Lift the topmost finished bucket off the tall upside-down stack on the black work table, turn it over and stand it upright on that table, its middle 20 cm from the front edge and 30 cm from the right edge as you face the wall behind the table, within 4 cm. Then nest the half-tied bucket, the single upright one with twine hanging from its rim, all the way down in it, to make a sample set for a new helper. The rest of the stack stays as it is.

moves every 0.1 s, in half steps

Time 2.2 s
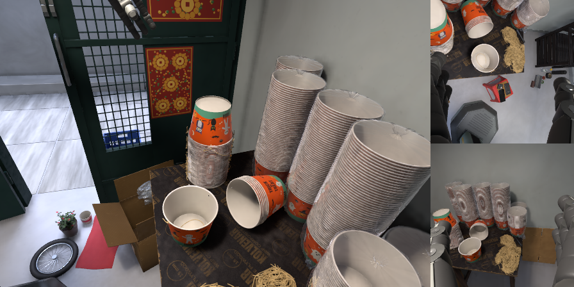C536 R426516255589507545545500411126t500425645i523574647m500574647r477574647e355575192 L460525392558577475511462408126t500576645i523426647m500426647r477426647e357502439

R496498500 L496498500
Lt500502499i500498499m500498499r500498499
Lt500510494i500490495m500490495r500490495
L497498498t500519487i500480489m500480489r500480489
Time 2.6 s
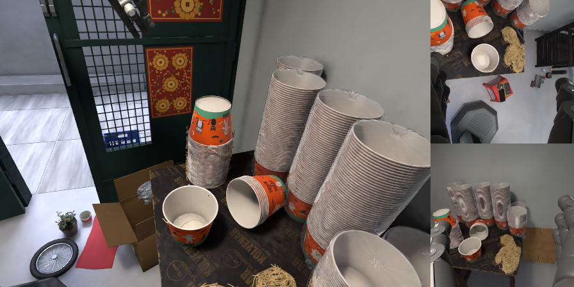C536 R426516255589507545545500411126t500425645i523574647m500574647r477574647e355575192 L459525392558577475511461408126t500580643i523421644m500421644r477421644e357502439

Lt500524482i500476484m500476484r500476484
Lt500520484i500480486m500480486r500480486
hold
hold
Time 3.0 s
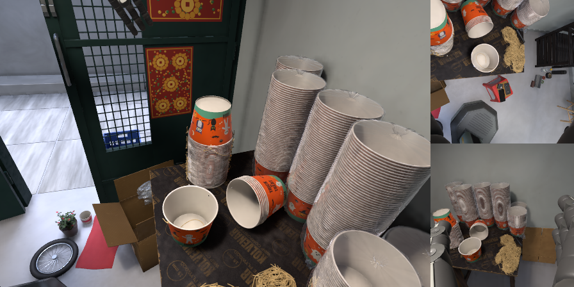C536 R426516255589508545545500411126t500425645i523574647m500574647r477574647e355575192 L460525392558577475511461408126t500601627i523398629m500398629r477398629e357502439

hold
L498498499498498499500t500499500i500500499m500500499r500500499
L501504494491486504500t500495504i500504503m500504503r500504503
L504510489479470508500t500492507i500508505m500508505r500508505
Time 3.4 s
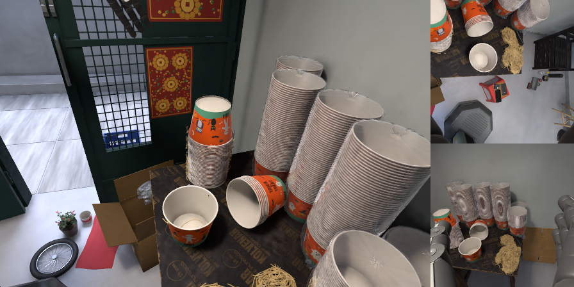C536 R426516255589507545545500411126t500425645i523574647m500574647r477574647e355575192 L460526391558577475519457412126t500600627i523400630m500400630r477400630e358503439

L510518480468452511500t500490509i500511506m500511506r500511506
L514524476457438514500t500489509i500512508m500512508r500512508e507498500
L516528473449430516500t500489509i500511508m500511508r500511508e507494500
L515528472446424516500t500488508i500511508m500511508r500511508e523504504
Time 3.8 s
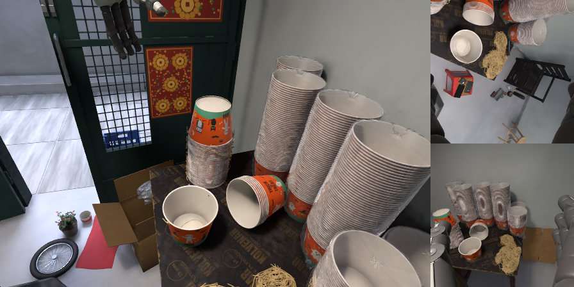C536 R426516255589508545545500411126t500425645i523574647m500574647r477574647e355575192 L464532386561576477559437450126t500589637i523413639m500413639r477413639e360503439

L516530470443422517500t500488508i500512508m500512508r500512508
L518530471441422516500t500488507i500513506m500513506r500513506
L519530472442424514500t500489505i500513504m500513504r500513504
L518530471441424513500t500489503i500512502m500512502r500512502
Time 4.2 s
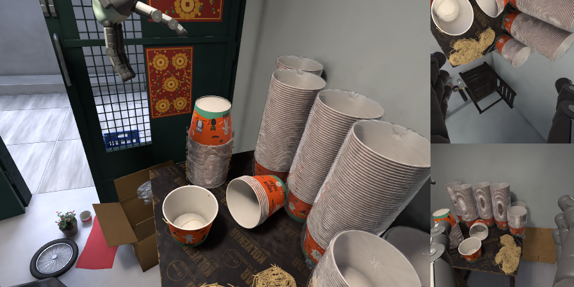C536 R426516255589508545545500411126t500425645i523574647m500574647r477574647e355575192 L469539380565574481576439521126t500576644i523428646m500428646r477428646e368505440

L516530470441426513500i500510501m500510501r500510501
L516528473442428512500i500509500m500509500r500509500
L516528473440426511500t500498500i500510500m500510500r500510500
L516528473440428511500t500496500i500510500m500510500r500510500
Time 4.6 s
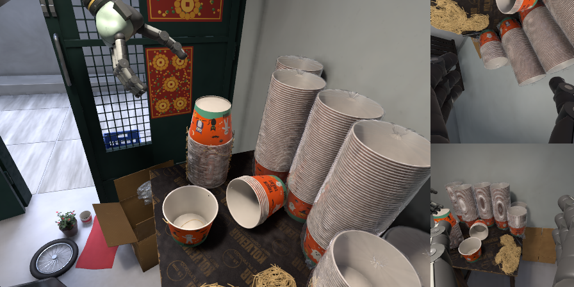C536 R426516255589508545545500411126t500425645i523574647m500574647r477574647e355575192 L474546374568572485551469580111t500570645i523441647m500441647r477441647e378507440

L514526473446438508500t500492500i500511500m500511500r500511500
L510520480459452506500t500490500i500511500m500511500r500511500
L504510489475472503500t500489500i500512500m500512500r500512500
Lt500489499i500512500m500512500r500512500
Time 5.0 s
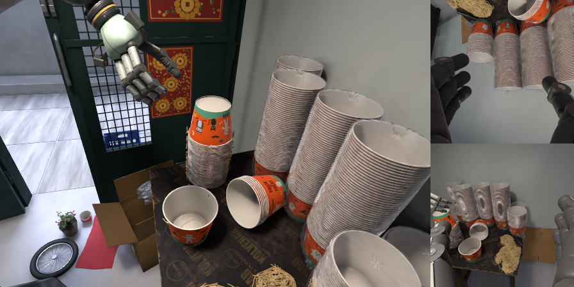C536 R426516255589508545545500411126t500425645i523574647m500574647r477574647e355575192 L476550371569571487526493596091t500561646i523452647m500452647r477452647e385508440

L496496500498498499500t500490499i500512500m500512500r500512500
Lt500490499i500512500m500512500r500512500
Lt500490500i500510500m500510500r500510500
Lt500489500i500505500m500505500r500505500
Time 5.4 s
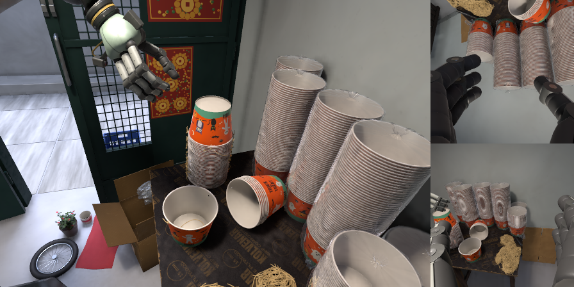C536 R426516255589507545545500411126t500425645i523574647m500574647r477574647e355575192 L476550371570571487525494597064t500548645i523467647m500467647r477467647e385508440

Lt500488500i500504500m500504500r500504500
L494498499t500489500
Lt500489500
L494496499t500497500i500503500m500503500r500503500
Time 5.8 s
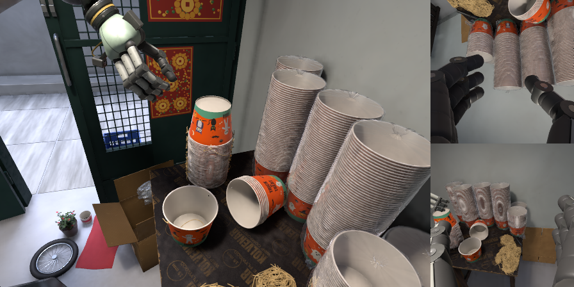C536 R426516255589507545545500411126t500425645i523574647m500574647r477574647e355575192 L476550370570571487525494597049t500536645i523469647m500469647r477469647e385508440

Lt500488498i500507499m500507499r500507499
Lt500498500i500500499m500500499r500500499
Lt500497500i500500499m500500499r500500499
L498498499i500496500m500496500r500496500
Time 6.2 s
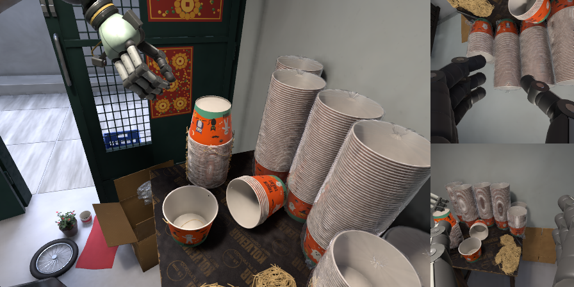C536 R426516255589508545545500411126t500425645i523574647m500574647r477574647e355575192 L476550370570571487525494597043t500532645i523472646m500472646r477472646e385508440

L502500492497500501500
L508502479494500499500
L517506464488500497500
L525508450481498496500e542512492
